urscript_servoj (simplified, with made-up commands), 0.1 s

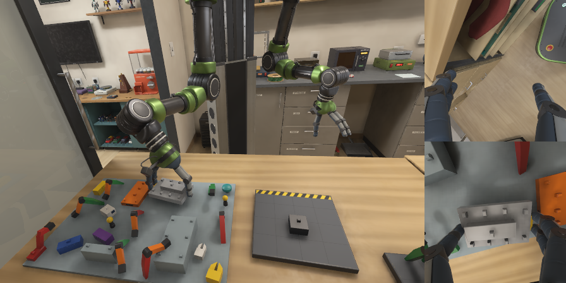R joints 56 -1 99 40 -101 89, 340 -487 895, -1 -1 -100, -74 -67 2, 112, tips 0 -60 146, 12 69 146, -12 69 147. L joints 0 -25 117 0 -107 0, 330 221 868, 42 0 -91, -91 0 -42, 126, tips 0 75 145, 12 -74 147, -12 -74 147. Torso joints 743. Base. Camera 841 -559 1312, -80 35 -48, 44 89 -8
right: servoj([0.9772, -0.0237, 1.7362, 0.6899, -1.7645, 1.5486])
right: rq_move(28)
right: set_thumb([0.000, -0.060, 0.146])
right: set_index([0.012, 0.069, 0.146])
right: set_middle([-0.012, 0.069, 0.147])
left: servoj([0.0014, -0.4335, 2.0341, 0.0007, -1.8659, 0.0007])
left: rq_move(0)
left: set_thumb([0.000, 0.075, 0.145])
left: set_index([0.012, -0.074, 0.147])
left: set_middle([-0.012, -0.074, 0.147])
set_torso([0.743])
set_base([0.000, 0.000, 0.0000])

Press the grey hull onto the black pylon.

right: servoj([0.9774, -0.0220, 1.7386, 0.6908, -1.7678, 1.5507])
right: rq_move(59)
right: set_thumb([0.000, -0.019, 0.143])
right: set_index([0.012, 0.031, 0.149])
right: set_middle([-0.012, 0.033, 0.150])
